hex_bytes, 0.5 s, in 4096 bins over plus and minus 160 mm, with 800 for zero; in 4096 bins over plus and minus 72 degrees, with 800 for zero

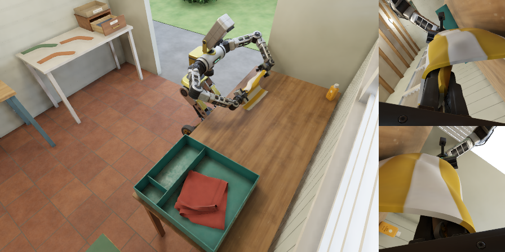R 383 1055 1302, 61 0 80, -56 -71 43, 12. L 508 1055 1469, -60 1 -80, 56 71 -42, 9. Base. Camera 1180, -4 74 67, 100 5 0

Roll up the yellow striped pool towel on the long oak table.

7E67D77FC8007FD943EF67E88297FE8027FB6C4F4D800800800
